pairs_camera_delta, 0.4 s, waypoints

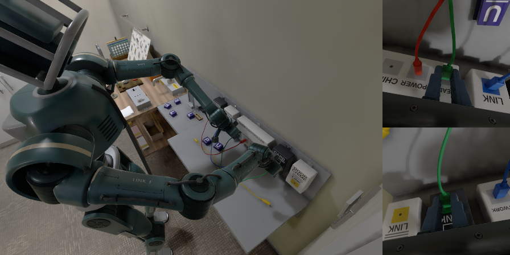R 337 169 808, 52 39 76, -51 -57 65, 16. L 220 36 956, 53 39 76, -50 -57 65, 16. Base. Camera 821, -11 -70 -71

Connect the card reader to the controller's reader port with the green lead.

R: position x=+9 y=-7 z=+3 rotation rx=+0.8 ry=+0.8 rz=-1.5 grip=-16 | L: position x=+10 y=-9 z=+7 rotation rx=+1.0 ry=+0.0 rz=-1.6 grip=-16 | base forward=+0 left=+0 turn_left=+0.0
